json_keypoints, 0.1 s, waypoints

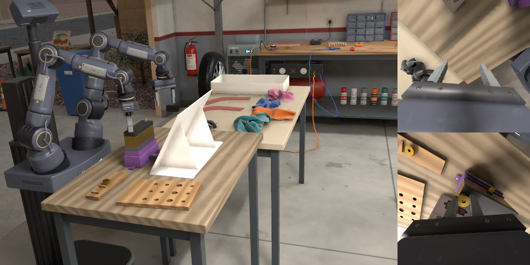R 416 -28 178, 0 0 -100, -54 84 0, 26. L 398 376 181, 0 0 -100, -71 -71 0, 74. Base. Camera 1300 -1497 723, -34 88 -33, 94 34 -6
{"right": {"points": [415.5, -27.8, 297.7, 428.2, -47.1, 177.6, 402.9, -8.2, 177.7]}, "left": {"points": [397.3, 376.4, 300.9, 364.6, 342.8, 180.9, 430.9, 409.2, 180.9]}, "base": [0.0, 0.0, 0.000]}

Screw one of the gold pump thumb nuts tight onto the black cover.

{"right": {"points": [415.7, -27.3, 297.7, 432.0, -53.1, 177.9, 399.5, -2.6, 177.6]}, "left": {"points": [397.3, 376.6, 301.3, 364.4, 342.4, 181.5, 430.6, 409.0, 181.1]}, "base": [-0.2, -0.5, 0.000]}
